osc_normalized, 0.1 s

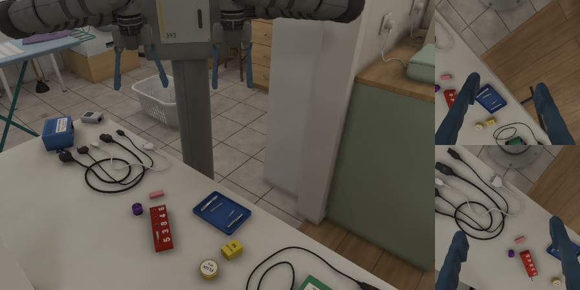R 399 -115 277, 0 0 -100, -4 100 0, 124. L 414 149 277, 8 -1 -100, -1 100 -1, 84. Camera 1286 101 677, -82 0 -58, 2 100 -3

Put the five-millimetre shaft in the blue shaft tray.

[0.000, 0.000, 0.000, 0.000, 0.000, 0.000, -1.00, 0.108, -0.076, -0.056, -0.011, -0.071, -0.015, 0.29]
